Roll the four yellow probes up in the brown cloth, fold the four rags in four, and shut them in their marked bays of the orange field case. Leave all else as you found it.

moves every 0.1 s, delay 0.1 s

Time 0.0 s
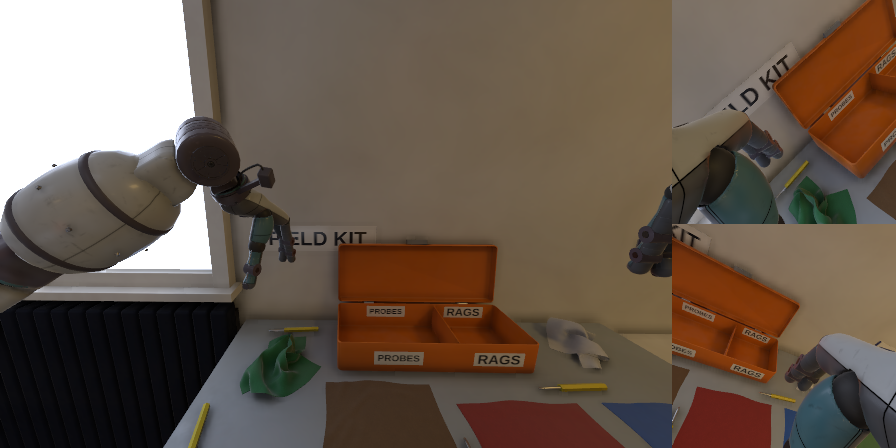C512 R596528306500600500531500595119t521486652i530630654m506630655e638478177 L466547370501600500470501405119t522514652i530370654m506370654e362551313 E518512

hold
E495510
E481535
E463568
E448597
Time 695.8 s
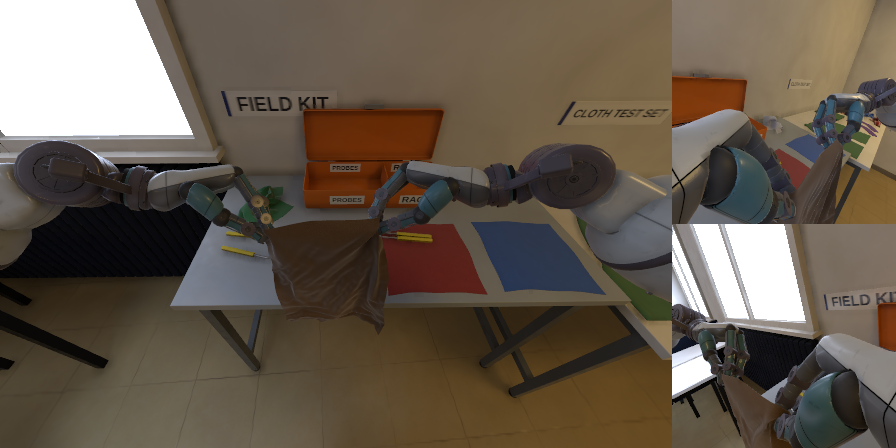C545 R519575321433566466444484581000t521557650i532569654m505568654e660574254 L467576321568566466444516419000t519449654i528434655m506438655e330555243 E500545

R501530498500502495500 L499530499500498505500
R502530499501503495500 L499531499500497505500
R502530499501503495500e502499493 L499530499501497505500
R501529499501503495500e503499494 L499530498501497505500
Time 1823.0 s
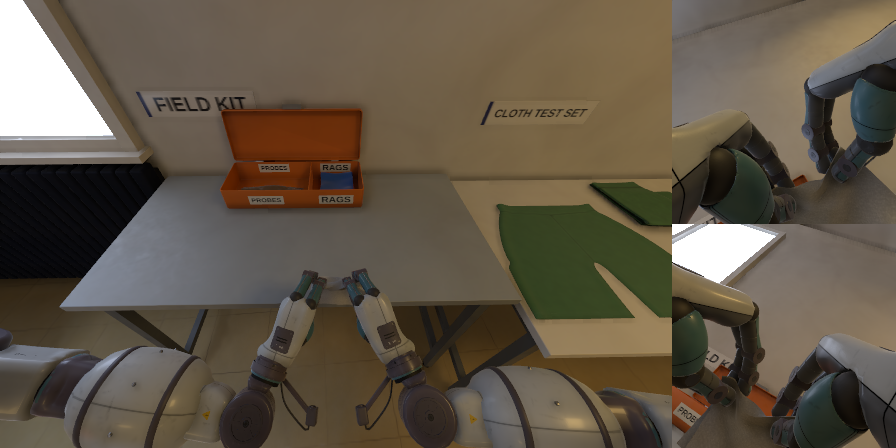C545 R508621322470541586482409537000t523550652i530570654m506569654e644606253 L489623321529537588483593467000t522448650i529429653m506430653e357597272 E500545

R500503495 L500503496
R500505497 L500504497e502501502
R500506498 L500506499
R500506499e499499502 L500506499
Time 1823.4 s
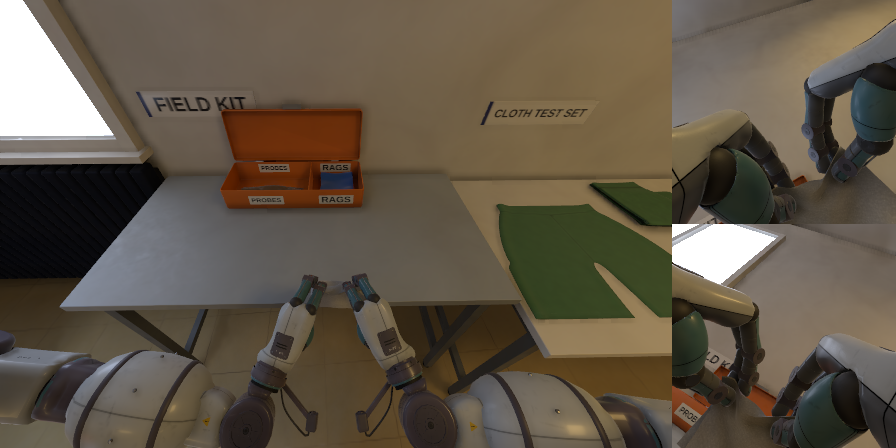C545 R508623320470540587482408536000t523550652i530570654m506569654e644607252 L489625319529536589483593468000t522448650i529429653m506430653e357598271 E500545

R500506499 L500506499
R500505499 L500506498
R501507499499500500500 L500507499
R501506500 L500506499
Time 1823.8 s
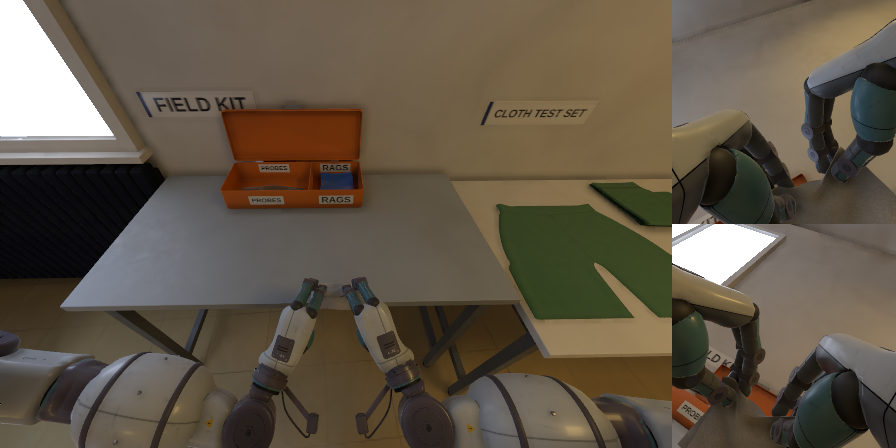C545 R508626319470540587482408536000t523550652i530570654m506569654e644607252 L489628319529536589483593468000t522448650i529429653m506430653e358599272 E500545

R500506500 L500505500499500500500
R500506500 L500505500
R500506500499500500500 L500505500
R500506500 L500506500
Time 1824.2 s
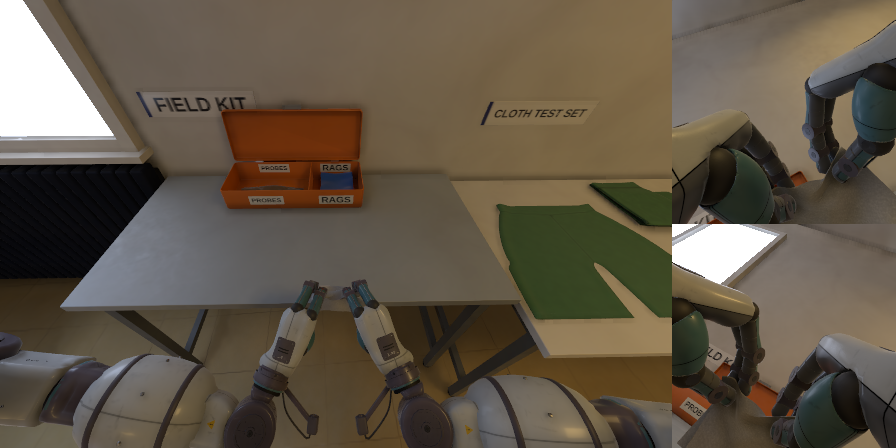C545 R509628319470540586482409537000t523550652i530570654m506569654e644608252 L489630319529537588483593467000t522448650i529429653m506430653e358600271 E500545

R500505501 L500505501
R500503503 L500503503499500500500
R500501506499500500500 L500502505
R500501507 L500501506499500500500
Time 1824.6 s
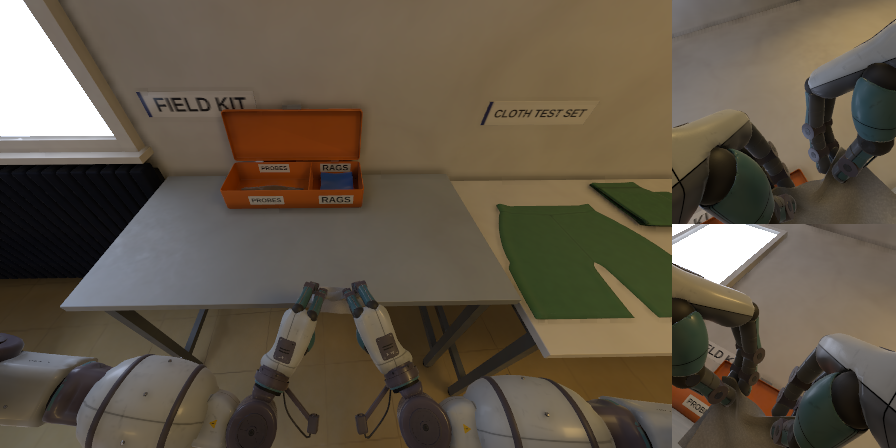C545 R508630320470541586482409537000t523550652i530570654m506569654e643609252 L489632320529537588483593466000t522448650i529429653m506430653e359601271 E500545

R500501506499500500500 L499501507499500500500
R500501506499500500500 L500500506
R500500506 L500500506499500500500
R500501506 L500500506e501497505
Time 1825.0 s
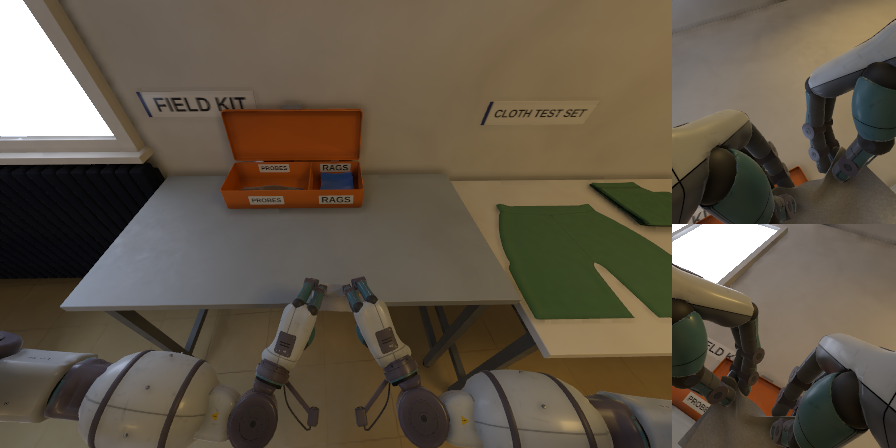C545 R508630323469543585482410539000t523550652i530570654m506569654e643608252 L489632322529538588483592465000t522448650i529429653m506430653e359600271 E500545

R500500506499500500500 L500500506499500500500
R500500506 L500501506
R500500506499500500500 L500500506499500500500
R500501506e499498505 L500500506
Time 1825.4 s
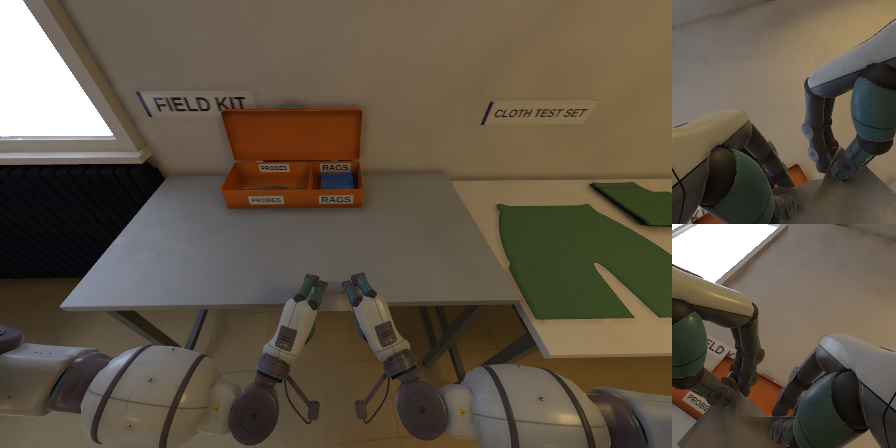C545 R508630325469544585482410540000t523550652i530570654m506569654e643608254 L489632325529540587483592464000t522448650i529429653m506430653e359599273 E500545

R500500506499501500500e499498506 L500500506499500500500
R500501506 L500502505
R500502505498500499500 L500502505498500500500
R500503505 L500503505
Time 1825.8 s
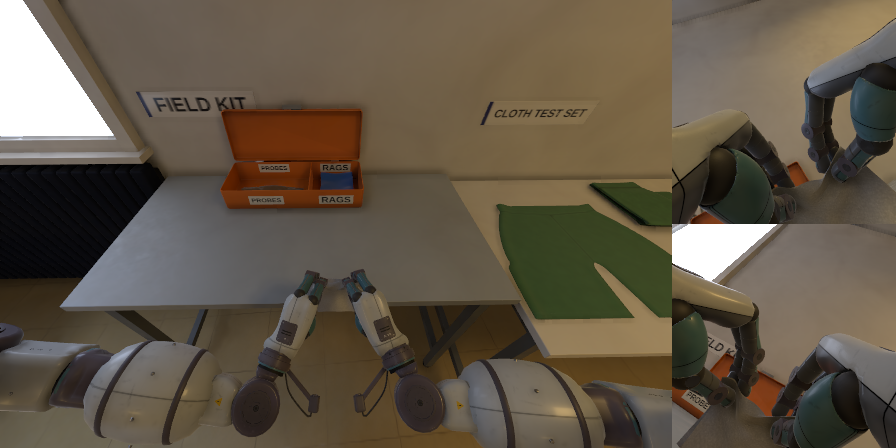C545 R508631328470545584482411542000t523550652i530570654m506569654e642607255 L489633327529541586483591462000t522448650i529429653m506430653e359598274 E500545

R501503505498500500500 L500502505498500500500
R500504505498500500500 L500504505498500500500
R500504504498500500500 L500503504498500500500
R500505502498500500500 L499505501498500500500
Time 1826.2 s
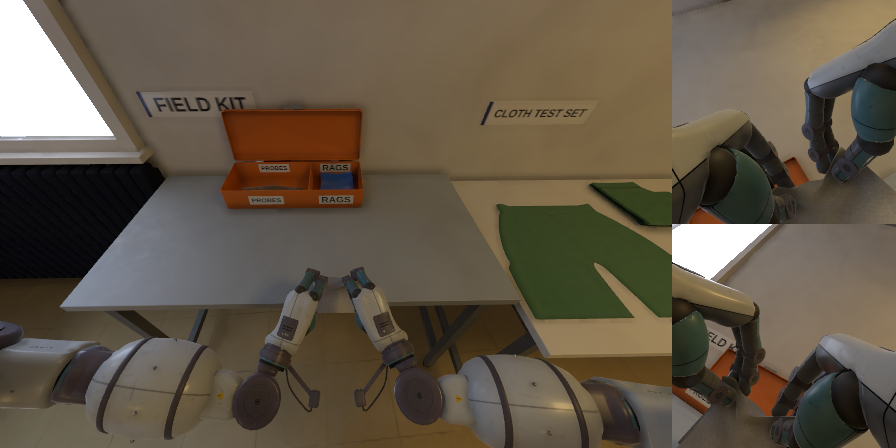C545 R508632330470547583482412544000t523550652i530570654m506569654e642607256 L489634329529543585483590460000t522448650i529429653m506430653e359598274 E500545

R500505500498500500500 L499505499498500500500
R500505499498500500500 L500506499498500500500
R500505498498500500500 L500505499498500500500
R501506499498500500500 L500506499498500500500e501500502
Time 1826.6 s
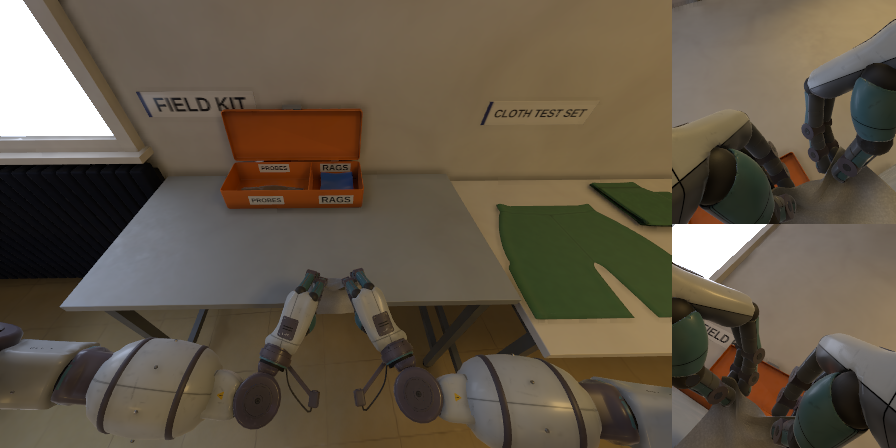C545 R508634330470549582482413546000t523550652i530570654m506569654e642607256 L489636329529546584483589458000t522448650i529429653m506430653e359598274 E500545

R501506499498500500500 L500505499498500500500
R500506499498500500500 L500505499
R500505498498500500500 L500505498498500500500
R500505498 L500506497498500500500
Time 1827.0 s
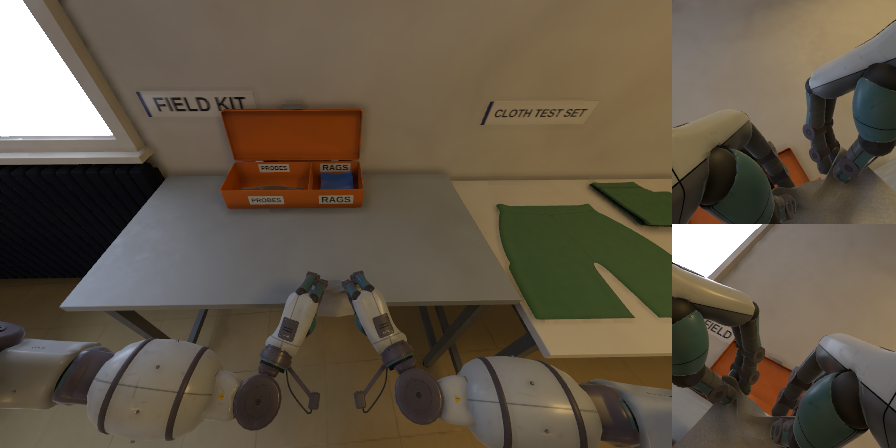C545 R508637329470552580482414548000t523550652i530570654m506569654e642608255 L489639329529547583483588456000t522448650i529429653m506430653e359598274 E500545

R500505498498500500500 L500505497498500500500
R500505498 L500505497
R500504498498500500500 L500505498499500500500
R500504498 L500504499499500500500
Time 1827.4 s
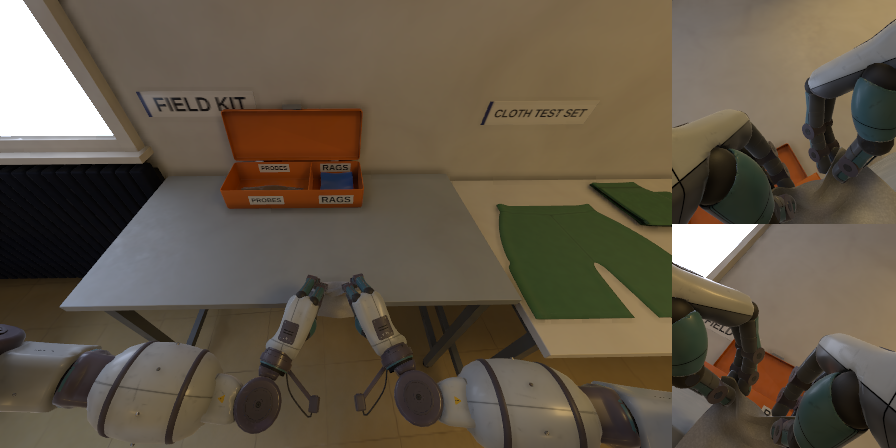C545 R508639328470553579482415550000t523550652i530570654m506569654e642608255 L489641328529549582483587454000t522448650i529429653m506430653e359599273 E500545

hold
hold
hold
hold
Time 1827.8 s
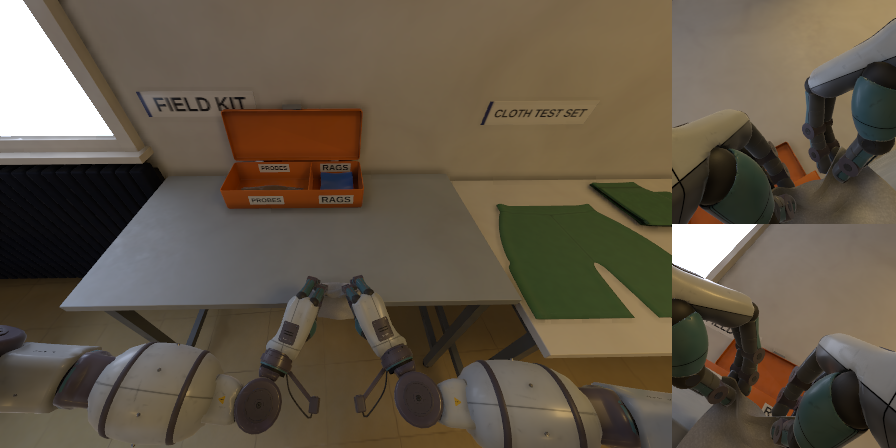C545 R508640328470554578482416551000t523550652i530570654m506569654e642608254 L489641327529550582483587453000t522448650i529429653m506430653e359599273 E500545

hold
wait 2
R500499501499500500500 L500500500498500500500
R500499502497500500500 L500499501497500500500
R500498504495501500500e502495506 L500498503495500500500
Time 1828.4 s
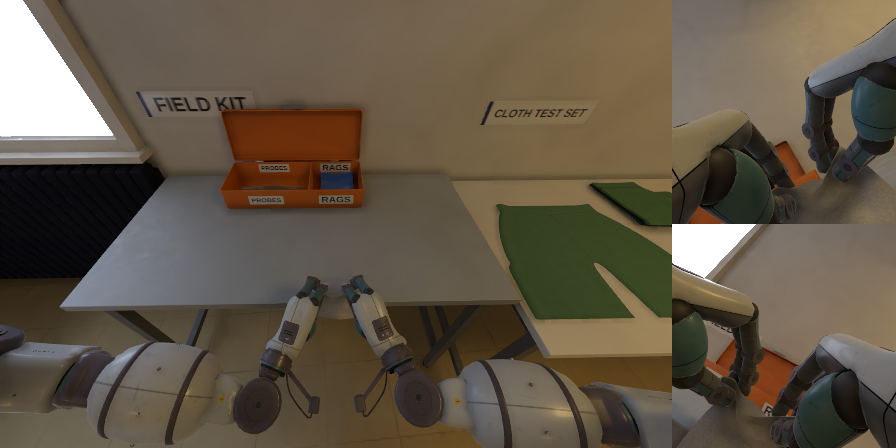C545 R508640328470555577482417553000t523550652i530570654m506569654e642608255 L489641327529552581483586451000t522448650i529429653m506430653e359599273 E500545

R500498505493501500500 L500498505493500500500
R500497507491500500500 L500497506490500500500e496489505
R501498507489500500500 L500497506489500500500e496487506
R501496507488500500500 L500497506488500500500e495487505
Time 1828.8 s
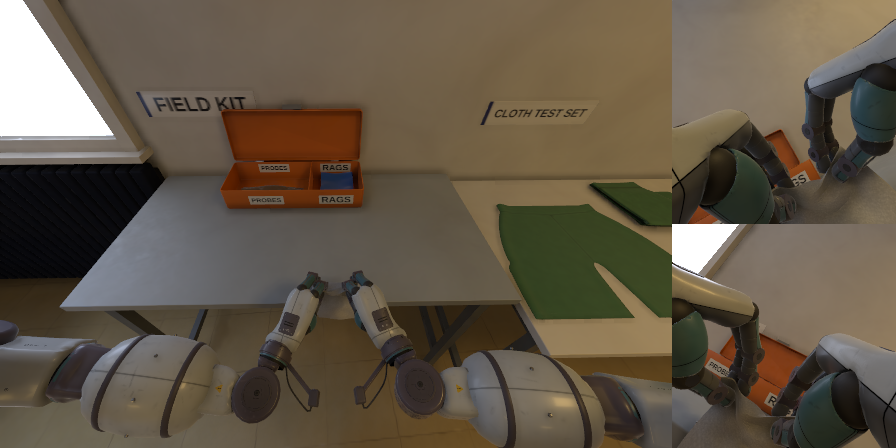C545 R508639330470564570483424562000t523550652i530570654m506569654e643605258 L489641329529561573483579441000t522448651i529429653m506430653e358595275 E500545

R500497507488500500500 L499497506488500500500e495487505
R499497507488500500500 L500498506488500500500e496488506
R500496507488500500500 L500497507489500500500e496487506
R500496507488500499500 L500497507489500500500e497486506
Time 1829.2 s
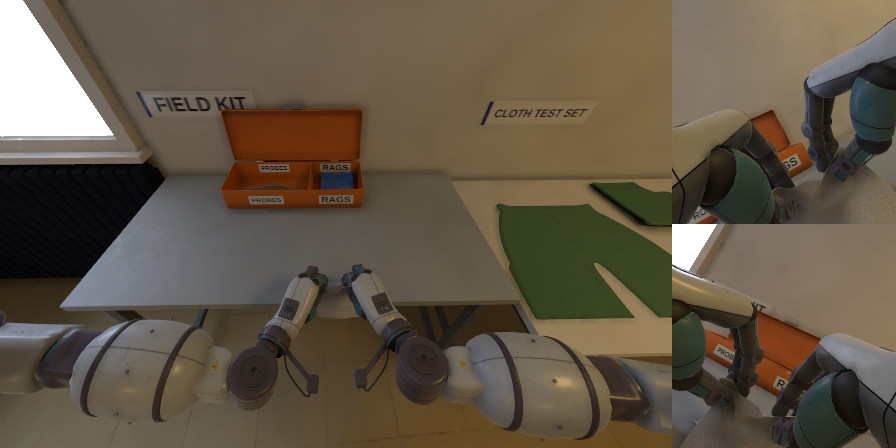C545 R508639332470574560483434573000t523550652i530570654m506568654e644602261 L489641331529571564483569430000t522448651i529429653m506430653e357591277 E500545

R500497507488500499500 L500497507488500500500e497485507
R500498507488500500500 L500498507488500500500e496486507
R501498508489500500500 L500497507488501500500e497485508
R500497508489500500500 L500497507488500500500e498484509
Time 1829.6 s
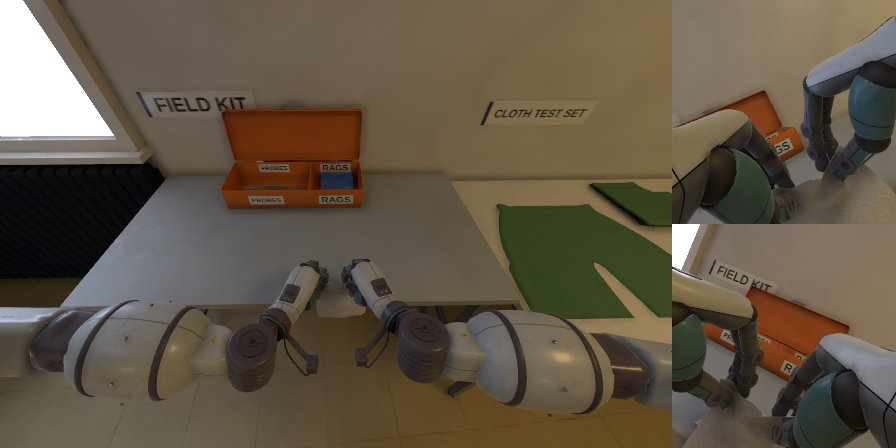C545 R508638334470583547482447583000t523550652i530570654m506568654e644597266 L489640334529581551483557420000t522448651i529429653m506430653e356586279 E500545

R500497508488500500500 L500497507488500500500e498484508
R500497508488501500500 L500498507488500500500e499484508
R500498508488500500500 L499499507488500500500e499484508
R500498508488500500500 L499498508489500500500e500483509
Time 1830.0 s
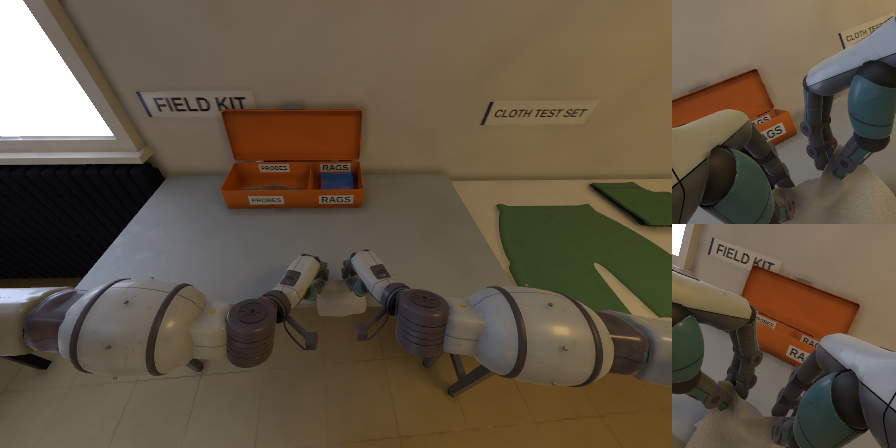C545 R508638337470590533483461590000t523550652i530570654m506568654e644592272 L489640336530588537484543411000t522449651i529429653m506430653e355580283 E500545

R501498508488500500500 L500498508489500500500
R500499507488500499500 L500499507488500500500
R500499508488500499500 L500499507488500500500
R500500507488500500500 L499500507488500500500
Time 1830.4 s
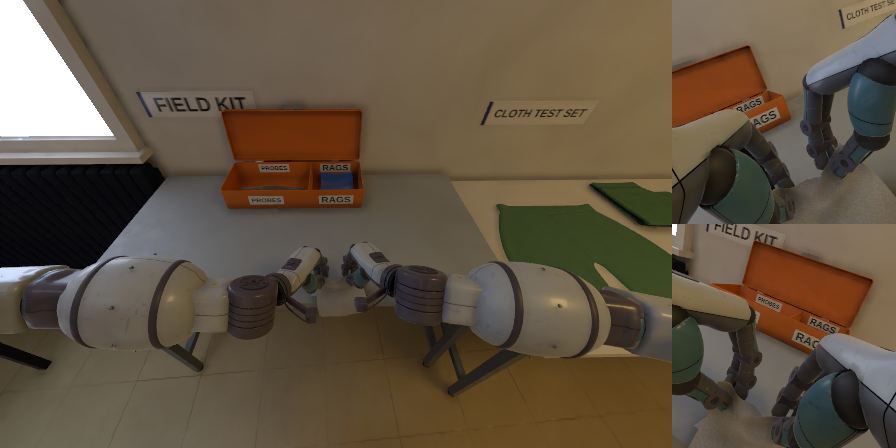C545 R508638340470594515482479596000t523550652i530570654m506568654e643586278 L489640339530593521484526405000t522449651i529429653m506430653e355573287 E500545

R501500507489500500500 L499501507488501500500
R501501507489500500500 L500501506488501500500e503483510
R500501507488500500500 L500501506488500500500
R500501507488500500500t501519492 L500501506488500500500
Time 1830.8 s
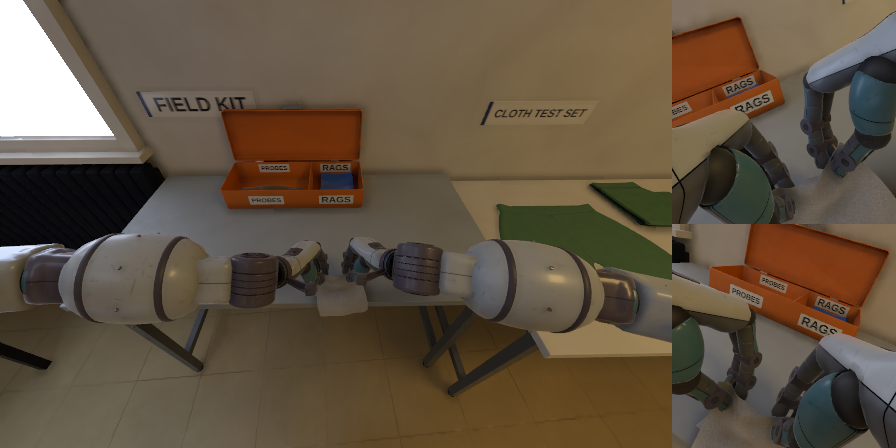C545 R508638342470595500482495598000t523550652i530570654m506568654e641582283 L489640341530595505483510402000t522449651i529429653m506430653e356566290 E500545

R500501507488500500500 L500501507488500500500
R500501507488500500500 L500501507488500500500
R500502507488500500500 L500502506489500500500
R500502507489500499500e494490513 L500502506489500500500
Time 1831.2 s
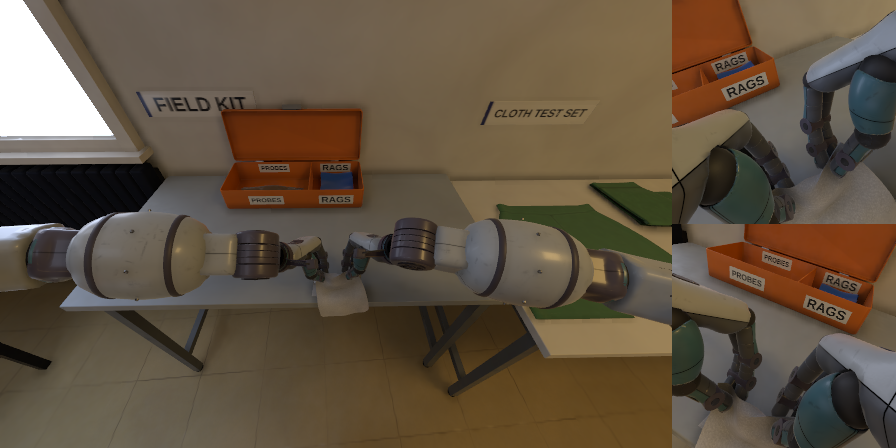C545 R508639343470594485482509598000t523550652i530570654m506568654e640580286 L489641343530595491483496401000t522449651i529429653m506430653e358563293 E500545

R501502507489500499500 L499502506488500501500e507486511
R500502507489500500500 L499502507488500501500e507486511
R500504506488500500500 L500503506488500500500e508489510
R500505506488500500500 L500505506488500500500
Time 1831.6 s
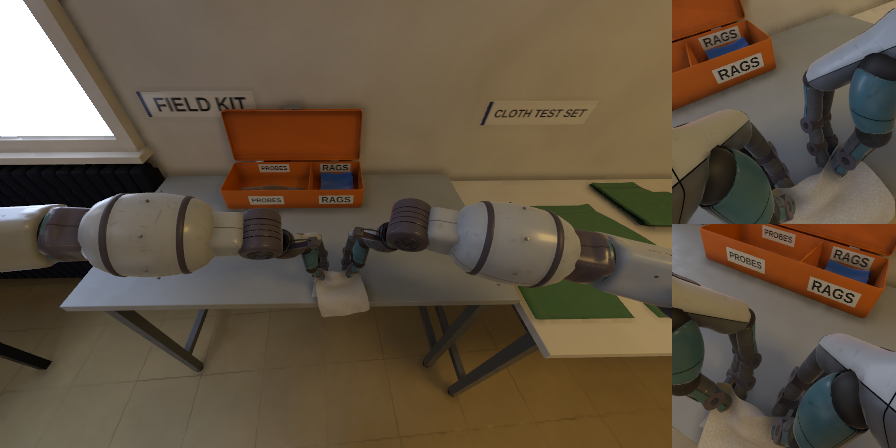C545 R508640345470591471482525595000t523550652i530570654m506568654e637576291 L489642344530592475484480403000t522449651i529429653m506430652e360558297 E500545

R500504507488500500500 L500504507489500500500
R500505506489500500500 L500504506489500500500
R501504506489500499500 L500504505488500500500
R501504506490500499500 L500504505489500500500
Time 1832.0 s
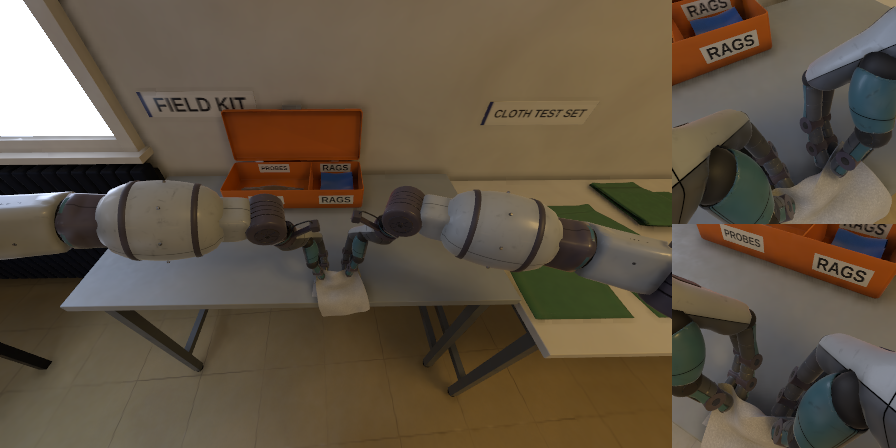C545 R508642347471585456482540590000t523550652i530570654m506568654e634576295 L489644346530587461484464408000t522449651i529429653m506430652e363556301 E500545

R500504505491501500500 L500504505491500500500
R500504503494501500500 L500503503494500500500
R500502502496500500500 L500501502496500500500
Le502497503
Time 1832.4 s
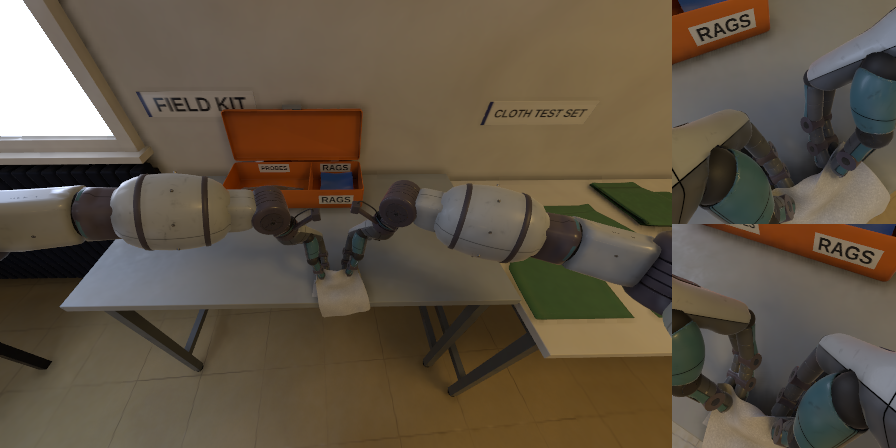C545 R508643348470579447483550585000t523550652i530570654m506568654e631577297 L489645347530582451484454413000t522449651i529429653m506430652e366556303 E500545

hold
hold
hold
hold
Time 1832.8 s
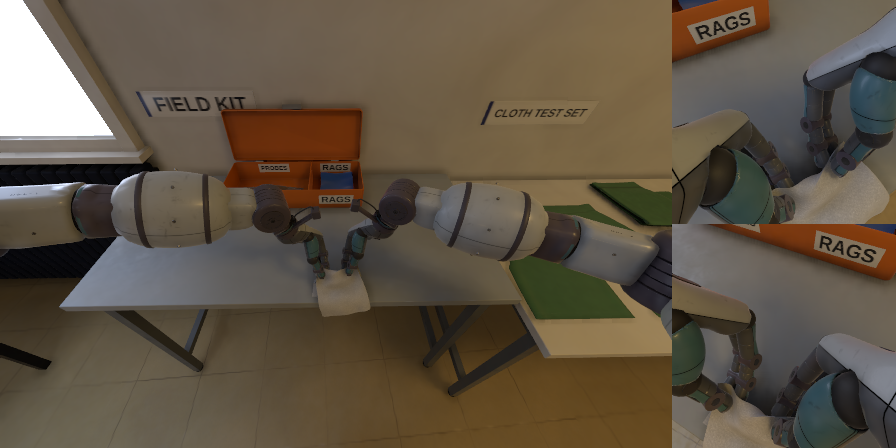C545 R508642348471579446482551584000t523550652i530570654m506568654e630577298 L489644347530581450484453413000t522449651i529429653m506430652e367555304 E500545

hold
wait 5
R500501499 L500501500
R500501498
R500502497
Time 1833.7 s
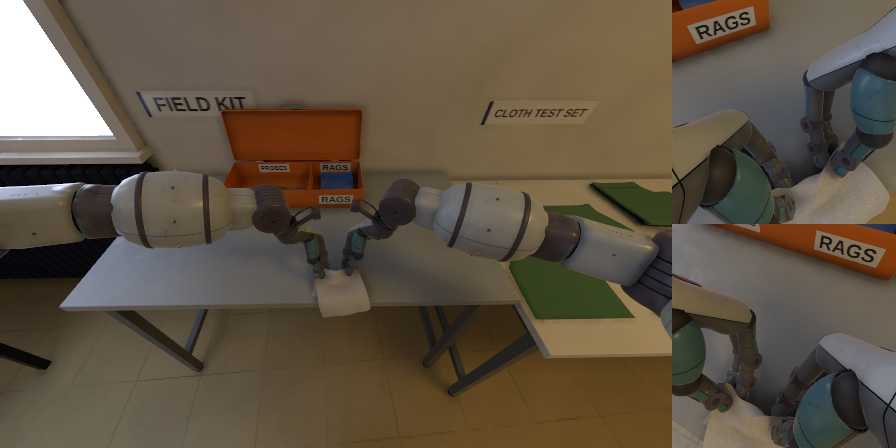C545 R508643348471579446482551584000t523550652i530570654m506568654e630577298 L489645347530581450484453413000t522449651i529429653m506430652e367555304 E500545

R500501496 L499500500
R500502496
R500501497 L500501500
R500502497
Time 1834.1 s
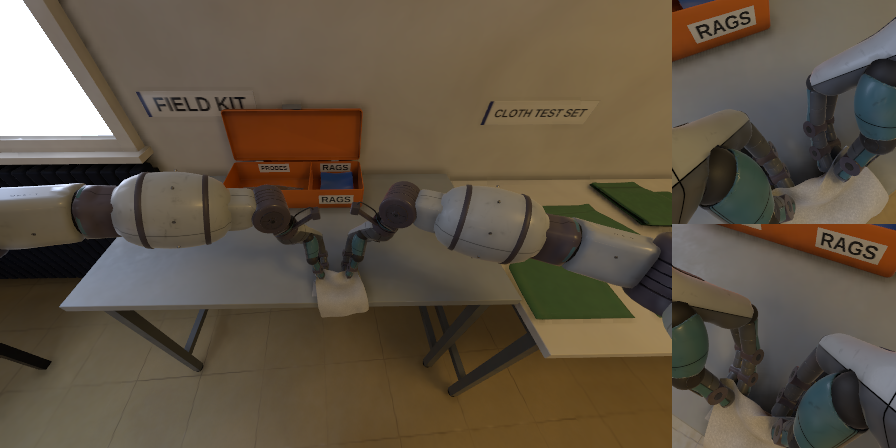C545 R508643346471579446482551584000t523550652i530570654m506568654e631577297 L489645347530581450484453413000t522449651i529429653m506430652e367555304 E500545

R500502497
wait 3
Lm500504499
R500499500t501516494i499488495m501495498 Lt501488496i501510497m500503500
Rt500506498i499494498m500499499 Lt501489496i501509497
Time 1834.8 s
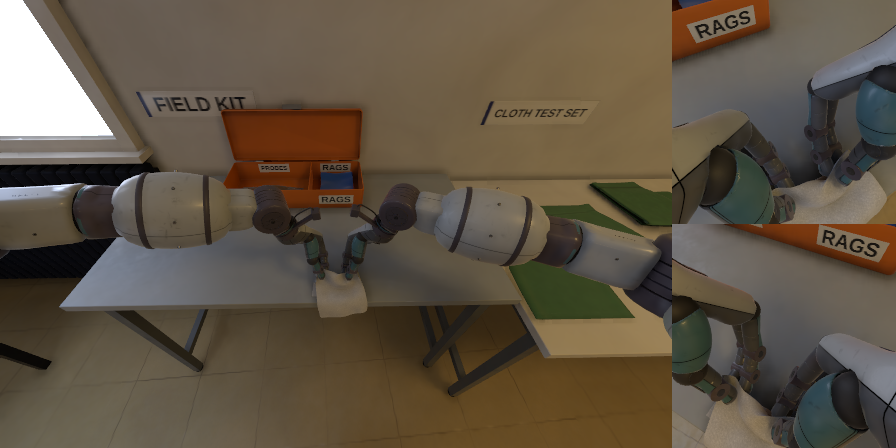C545 R508644345471579446482551584000t523550652i530570654m506568654e631577297 L489645347530581450484453413000t522449651i529429653m506431652e367555304 E500545

Rt499494501i500503500m500505501 L500499500t501492497i500507497m500501499
R500499500t499491501i500505500m500506500 Lt499500500i499502499m500498500
Rt499491501i501506500m500506500 Lt499508502i500497501m500495501
Ri500504501 Lt499510502i500496501m500495501
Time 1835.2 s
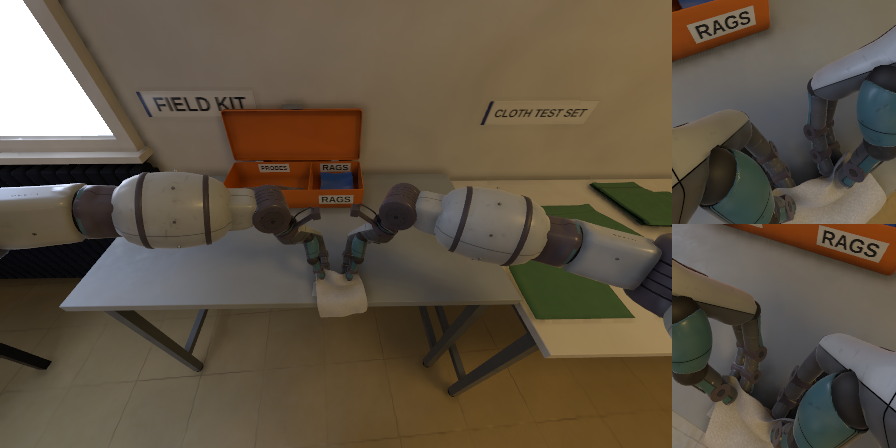C545 R508643345471579446482551584007t522545653i530572654m506573654e631577297 L489645347530581450484453413000t522449651i530429653m506430653e367555304 E500545

Rt500499500i500501500m500501500 Lt500510502i500496501m500496501
Rt500499500i500501500m500501500 Lt500504501i500498501m500499501
Rt500497500i500503500m500503500 L500499500t500504500i500497500m500497500
Ri500503500 Lt500503500i500497500m500496500
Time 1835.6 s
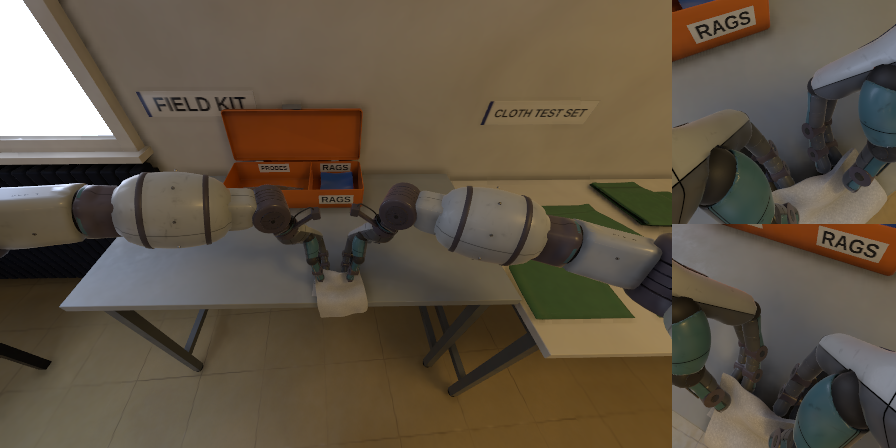C545 R508643345471579446482551584015t521540653i530576654m506576654e631577297 L489645347530581450484453413014t521460653i530425655m506425654e367555304 E500545

Li500497500m500497500
Ri500501500 Lt500501500i500499500m500499500
R500499500t500496500i500504500m500504500 Lt500503500i500497500m500497500
Ri500503500 L500499500t500504500i500496500m500496500
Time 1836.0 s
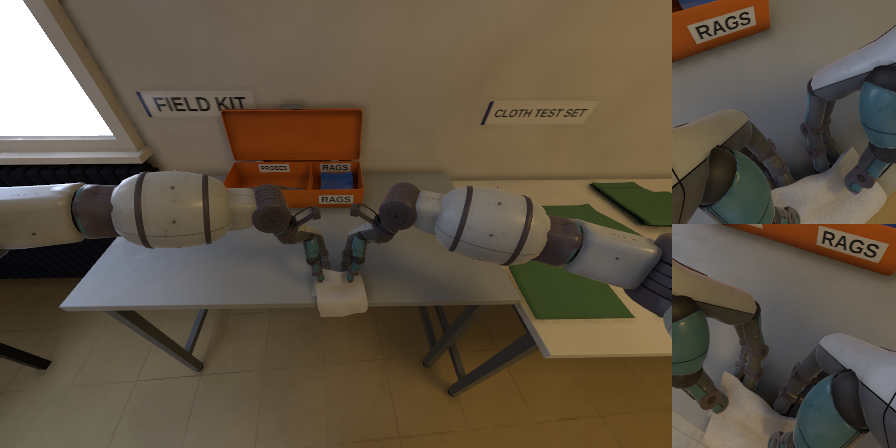C545 R508643345471579446482551584021t521537653i530579654m506579654e631577297 L489644347530581450484453413020t521462653i530422655m506421654e367555304 E500545

hold
hold
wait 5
R500499502 L500500501
R500499504i500501500 L499499503
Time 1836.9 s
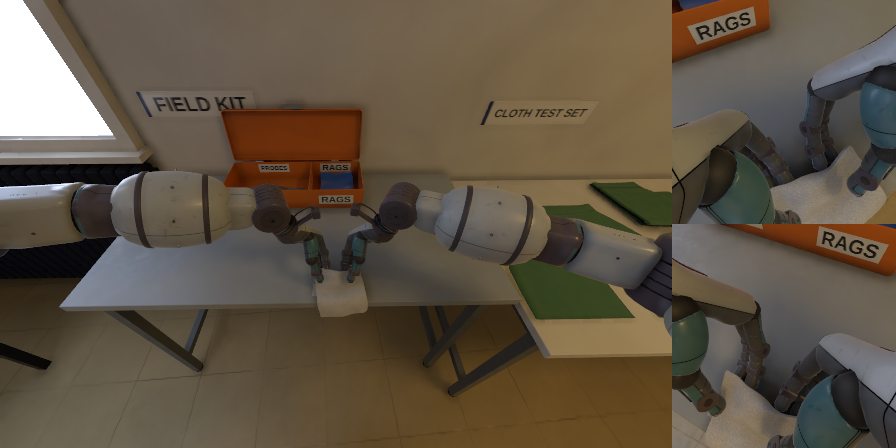C545 R508643345471579446482551584028t521533653i530582654m506583654e631577297 L489644347530581450484453413028t521466653i530418655m506418654e367555304 E500545

R500499506 L499499506
R501499508 L499498509
R501497511 L499497511
R501496512e497495505 L499496513t500501500i500499500m500499500
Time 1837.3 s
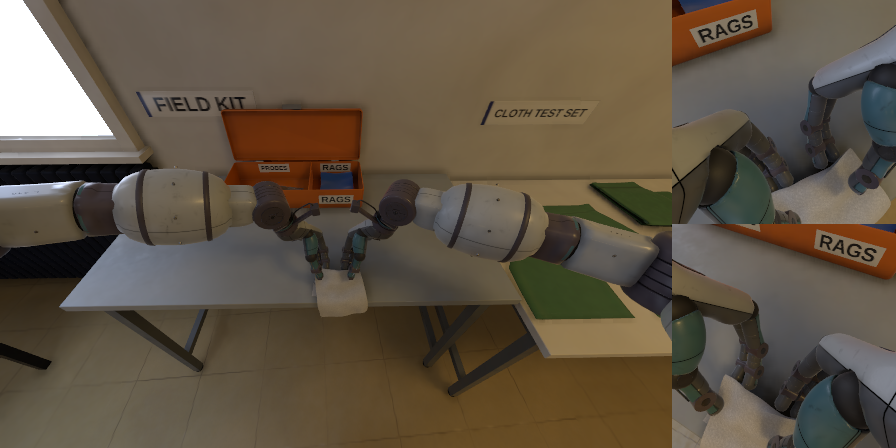C545 R508642349471579446482551584029t521533653i530583654m506583654e630577298 L488643351530581450484453413028t521466653i530418655m506418654e367555304 E500545

R501495512 L499496513
R501495512 L499495512
R502495512 L498495512
R502494513 L498494512e503495503
